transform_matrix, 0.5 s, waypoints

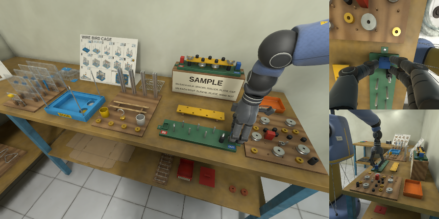R 607 -105 51, 0 0 -100, -100 -9 0, 24, tips 0 -24 177, 15 23 178, -15 22 178. Camera 134 25 543, 69 27 -67, 36 -93 0
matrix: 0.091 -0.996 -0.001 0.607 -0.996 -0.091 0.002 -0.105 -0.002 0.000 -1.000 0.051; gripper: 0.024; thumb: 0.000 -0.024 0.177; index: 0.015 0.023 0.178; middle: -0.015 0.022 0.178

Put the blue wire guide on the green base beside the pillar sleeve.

matrix: 0.102 -0.995 -0.005 0.607 -0.995 -0.102 0.002 -0.105 -0.002 0.005 -1.000 0.043; gripper: 0.009; thumb: 0.000 -0.016 0.174; index: 0.015 0.017 0.177; middle: -0.015 0.017 0.176
